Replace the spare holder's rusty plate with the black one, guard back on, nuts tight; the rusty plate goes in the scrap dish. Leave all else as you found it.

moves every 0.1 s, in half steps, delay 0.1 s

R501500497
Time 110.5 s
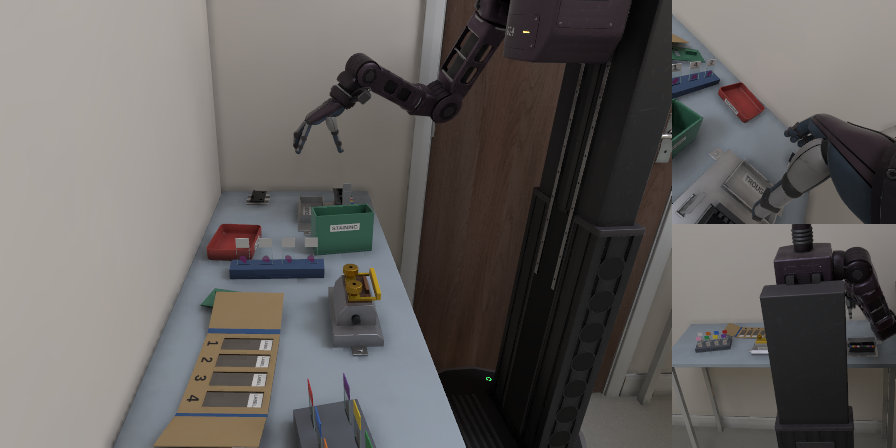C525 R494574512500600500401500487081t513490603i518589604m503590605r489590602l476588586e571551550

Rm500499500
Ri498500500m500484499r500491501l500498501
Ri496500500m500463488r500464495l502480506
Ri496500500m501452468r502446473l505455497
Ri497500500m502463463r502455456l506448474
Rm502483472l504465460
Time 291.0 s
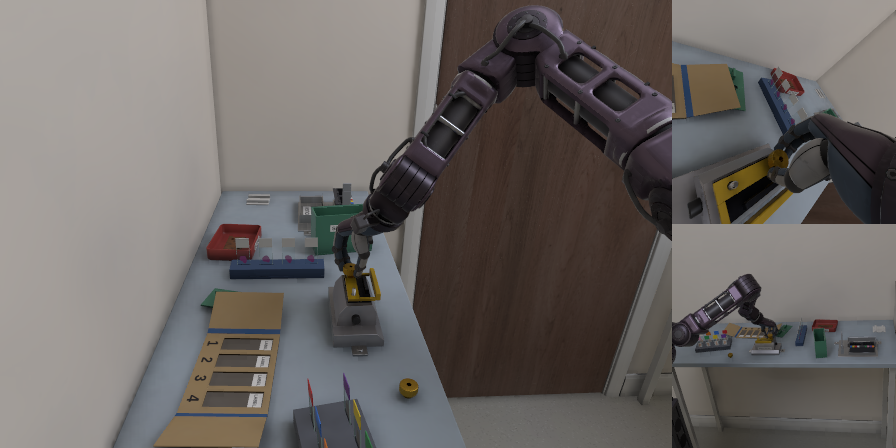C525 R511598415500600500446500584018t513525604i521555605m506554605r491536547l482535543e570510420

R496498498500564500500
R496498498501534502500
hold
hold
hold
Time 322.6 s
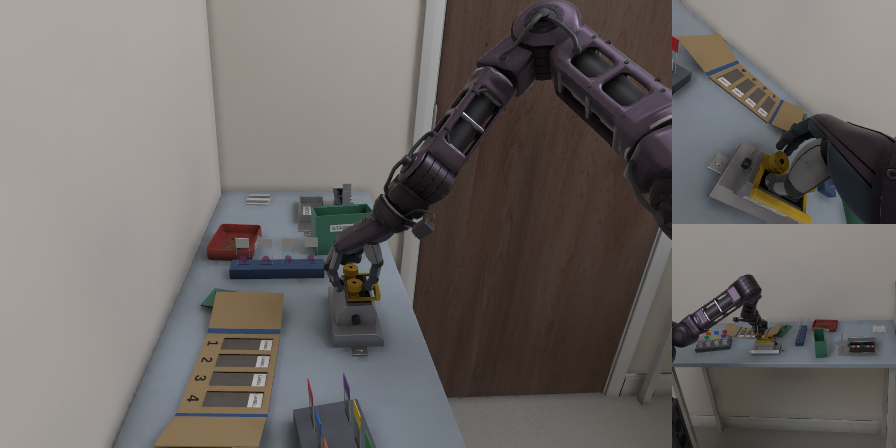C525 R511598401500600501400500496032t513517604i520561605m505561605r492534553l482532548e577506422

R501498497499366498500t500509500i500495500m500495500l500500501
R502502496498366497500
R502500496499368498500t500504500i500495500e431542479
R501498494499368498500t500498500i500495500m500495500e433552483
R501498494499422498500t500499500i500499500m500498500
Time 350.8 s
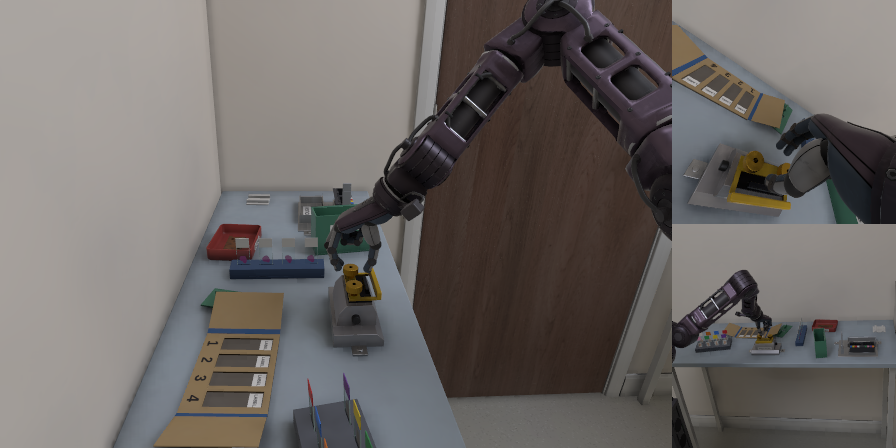C525 R511592409500600500403500523033t512517604i520562606m505562605r492534555l482533550e579502420

R498518532501486502500t500503500i500496500m500496500
R500528512t500512500i500488500m500488500
R499528503t500506500i500494500m500495500
R500520500t501512497i499494498m500495498r500500499l500500499
Rt503523492i498490496m499491496r500500498l500500498
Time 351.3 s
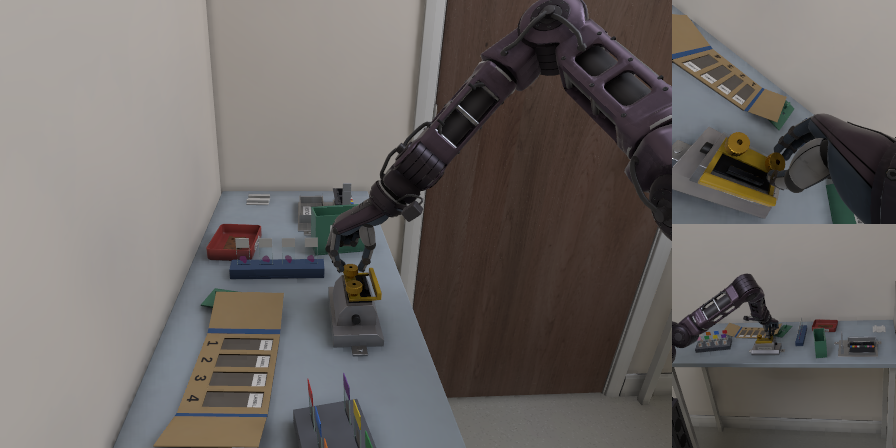C525 R510597415500600500401500514021t512522605i521555606m505555606r492534555l482533550e580506423

Rt504532486i497484494m499486493
Rr500500497l501500498
Rm500487495l501501498
R499502498500510500500r500500498
R499502498500532500500r500500498l500500498
R499502498499552498500r500500498l500500498e491518505
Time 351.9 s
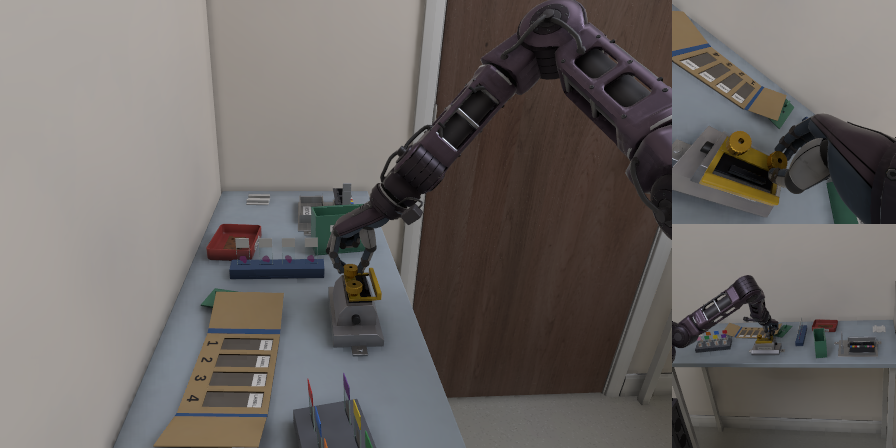C525 R510598415499600500402499518018t512524604i520555605m505554605r492534552l483534546e580507424

R499502498499562498500
R500502500502566499500m499487494r500500498l500501498
R500502500502566499500e465508489
R500502500500566500500
R501502502500566500500t509530487r500501499l500501499
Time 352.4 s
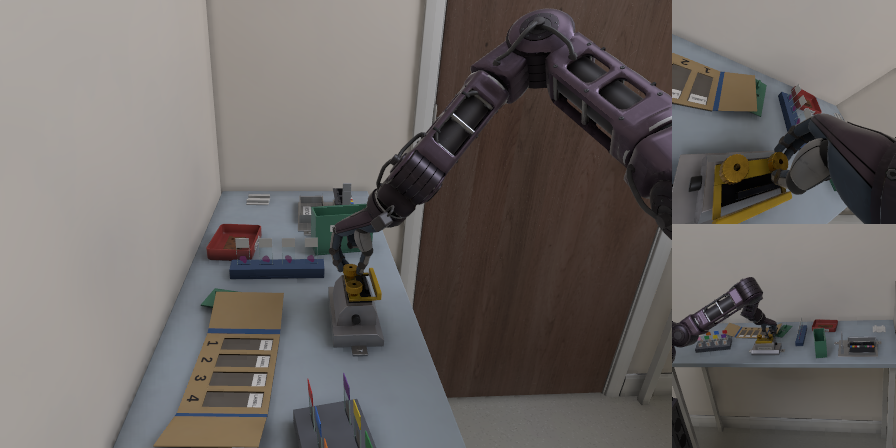C525 R510598415500600500423500564017t508524604i520554605m504554605r492533549l482534544e576511424

R501502502500562500500
R501502502502546499500t513530487m500486494
R499500498500532500500e471494480
R501500497500524500500m500488495r499501499
R499500498500524500500t515530487
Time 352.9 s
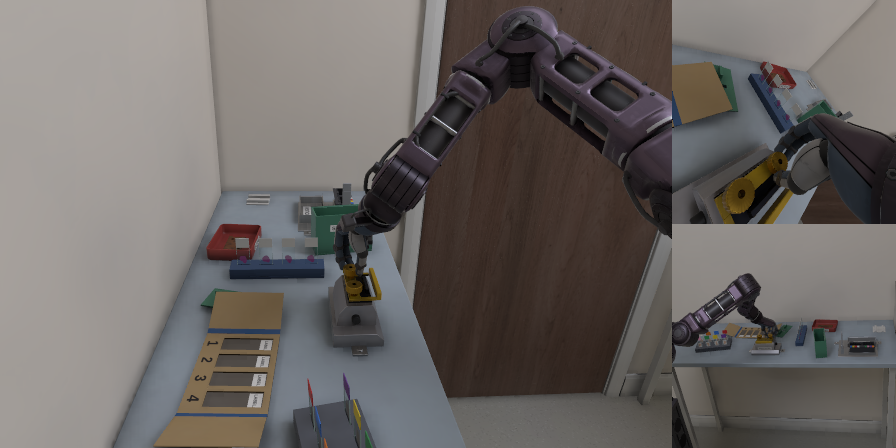C525 R510598415500600500453500588015t505525603i520553605m505553604r492534548l482535543e567510419

R499500498502522499500
R500500500500522500500t516530486r500501499
R499500498500522500500
R499500498500522500500t517530485i498485494m500488494
R499500498500522500500
